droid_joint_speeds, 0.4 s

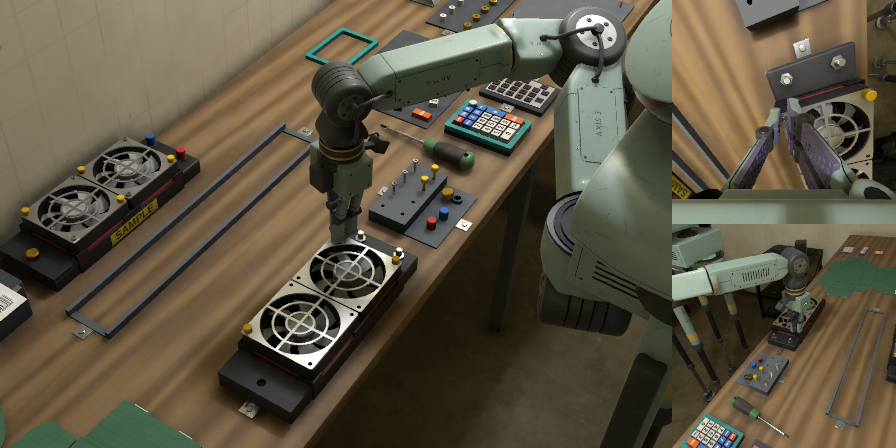R joints 66 112 -80 123 -66 87 162, 612 0 80, 0 0 -100, -97 25 0, 7. Torso joints 574. Base. Camera 20 813 1025, 43 -59 -68, -80 -60 1

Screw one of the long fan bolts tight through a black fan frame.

[0.00, 0.00, 0.00, 0.00, 0.00, 0.00, 0.01, 0.81, 0.000, 0.000, 0.000, 0.000]
